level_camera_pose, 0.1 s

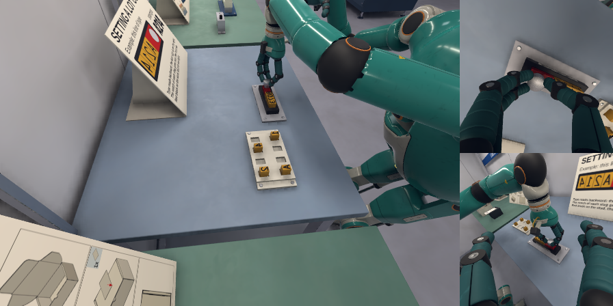R 221 265 779, -55 23 -80, -77 23 60, 126, tips 0 -75 146, 12 74 147, -12 74 147. L 131 429 678, 0 100 1, 47 1 -88, 17, tips 0 19 144, 12 -12 145, -12 -17 146. Base. Camera 495, 0 77 64, 100 0 0
R555566445445523420423523560126t500500500i500500500m500500500 L533607419500600501547501412017t500500500i500500500m500500500 B500500500

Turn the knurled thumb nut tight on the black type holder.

L532607419500600501549501413003t500492497i500505498m500507498
